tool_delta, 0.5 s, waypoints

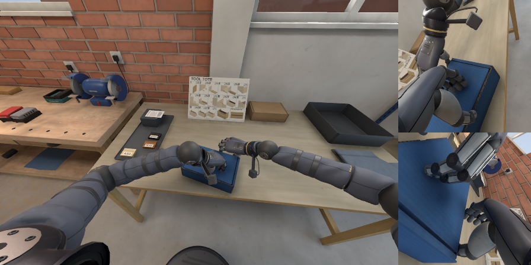R 151 547 433, -2 88 47, -92 -20 34, 53, tips 14 13 124, 20 81 125, 4 82 125, -13 82 121, -27 85 109. L 66 523 301, 0 100 0, -86 0 -52, 53, tips 15 -13 124, 21 -81 125, 4 -81 125, -12 -82 122, -27 -84 109. Base. Head 11 43. Camera 617, 0 68 73, 100 0 0

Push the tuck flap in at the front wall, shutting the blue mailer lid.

R500500500500500500501t501499500i500500500m500500500r500500500 L501500506498500500499t500500500i500502501r500500500l500500500 B500500500
